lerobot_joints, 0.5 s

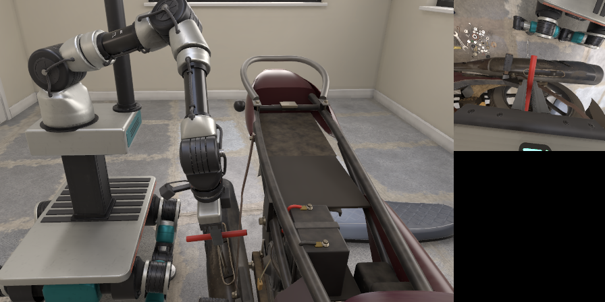R joints -80 67 -47 94 -108 -65 91, 300 420 585, -28 12 -95, -96 -1 28, 14. Torso joints 11. Camera 988 416 1145, -90 3 -43, 4 100 0
{"j1.pos": -80.0, "j2.pos": 66.9, "j3.pos": -47.1, "j4.pos": 94.2, "j5.pos": -108.2, "j6.pos": -65.3, "j7.pos": 90.6, "grip.pos": 11, "t1.pos": 11.5}

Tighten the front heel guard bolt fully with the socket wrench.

{"j1.pos": -80.4, "j2.pos": 70.3, "j3.pos": -50.6, "j4.pos": 92.7, "j5.pos": -105.3, "j6.pos": -68.0, "j7.pos": 138.5, "grip.pos": 42, "t1.pos": 11.4}
